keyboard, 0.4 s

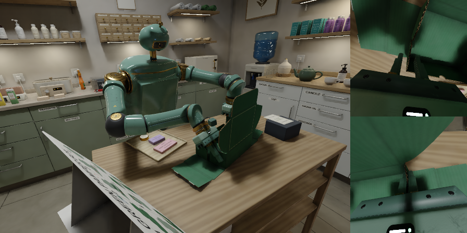R 154 401 525, 48 73 -48, -71 0 -71, 2. L 257 372 743, -2 100 3, -72 1 -69, 30. Camera 444, -2 38 92, 100 5 0

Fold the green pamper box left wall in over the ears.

R> x2 L> d62 r22 w13 k17 q1 l8 x19
